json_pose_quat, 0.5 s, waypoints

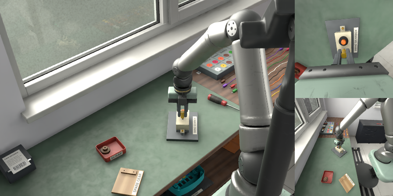R 483 -146 86, 0 0 -100, -73 -68 0, 15. Base. Camera -283 645 1026, 62 -49 -61, -66 -75 -6
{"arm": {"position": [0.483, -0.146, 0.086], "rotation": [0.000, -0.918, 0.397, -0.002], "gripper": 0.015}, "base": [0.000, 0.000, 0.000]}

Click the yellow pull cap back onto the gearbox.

{"arm": {"position": [0.482, -0.146, 0.068], "rotation": [0.000, -0.918, 0.397, 0.000], "gripper": 0.000}}
